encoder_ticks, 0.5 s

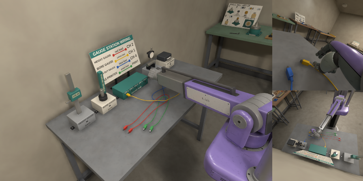R joints 20 76 239 -58 -103 132, 597 -395 902, -16 -47 -87, -79 -47 40, 22, tips 15 42 121, 20 80 124, 5 78 124, -8 25 74, -19 28 73. Torso joints 700. Base. Camera 19 686 1720, 56 -59 -58, -76 -65 -6
2275,2915,239,1393,877,3553,22,15,42,121,20,80,124,5,78,124,-8,25,74,-19,28,73,700,0,0,2048

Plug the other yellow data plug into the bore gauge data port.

2276,2906,243,1393,883,3561,22,15,42,121,21,81,124,5,78,124,-8,26,77,-16,29,72,700,0,0,2048
